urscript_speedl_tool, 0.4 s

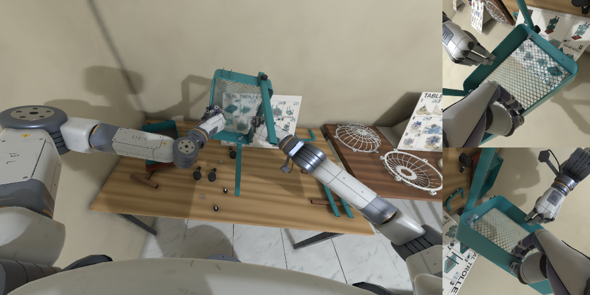R 148 365 457, -5 1 100, -99 -12 -5, 0, tips 16 41 123, 24 52 125, 7 52 125, -10 43 56, -22 41 51. L -41 329 471, -20 -13 97, -96 -16 -22, 0, tips 15 -38 124, 24 -51 126, 5 -51 123, -10 -43 56, -22 -42 51. Base. Head 5 49. Camera 679, 0 76 65, 100 0 0

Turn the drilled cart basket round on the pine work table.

speedl(in_tool([0.049, -0.026, 0.005, -0.10, -0.05, 0.66]), a=5) # right
rq_move(255) # right
set_thumb([-0.002, 0.003, -0.002]) # right
set_index([0.002, 0.003, 0.002]) # right
set_middle([0.000, 0.000, 0.000]) # right
set_ring([0.000, 0.000, 0.000]) # right
set_little([0.000, 0.000, 0.000]) # right
speedl(in_tool([-0.082, -0.041, -0.017, -0.04, -0.16, 0.66]), a=5) # left
rq_move(255) # left
set_thumb([0.000, 0.000, 0.000]) # left
set_index([0.000, 0.000, 0.000]) # left
set_middle([0.001, 0.005, -0.005]) # left
set_ring([0.000, 0.000, 0.000]) # left
set_little([0.000, 0.000, 0.000]) # left
set_base([0.000, 0.000, 0.000])
set_head([0.00, 0.00])
